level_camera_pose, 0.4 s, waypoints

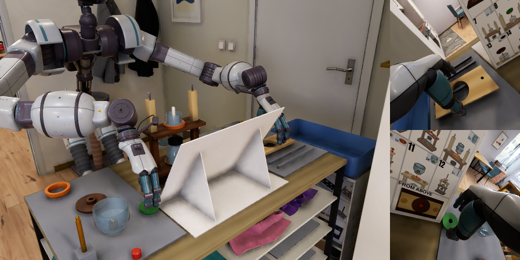R -159 525 790, 1 100 -2, 41 -2 -91, 70, tips 21 13 153, 30 104 155, 6 103 154. L 291 517 1186, 0 100 0, -61 0 79, 106, tips 21 5 154, 34 -121 155, 9 -121 154. Base. Camera 588, -1 38 93, 100 3 0
R460631447501600498541498409070t500500500i500500500m500500500 L573629546500600500439500579106t500500500i500500500m500500500 B500500500

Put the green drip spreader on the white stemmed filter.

R460638447501600498541498409071i500499500 Lm500499500
